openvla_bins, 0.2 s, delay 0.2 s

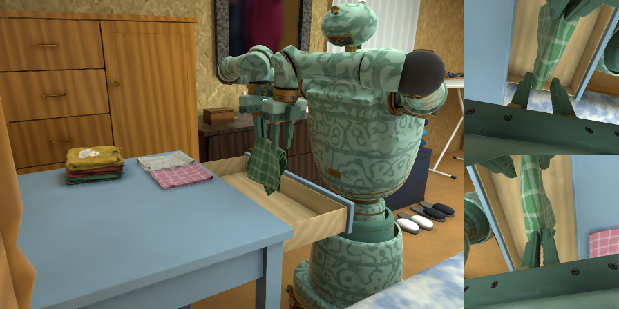R 83 -53 999, 6 97 23, -86 16 -48, 6. L 130 -26 917, -4 93 36, 86 -15 48, 30. Base. Camera 1204, -1 -95 -30

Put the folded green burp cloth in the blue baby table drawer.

128 128 128 128 128 128 17 132 123 120 136 127 131 97 128 128 128
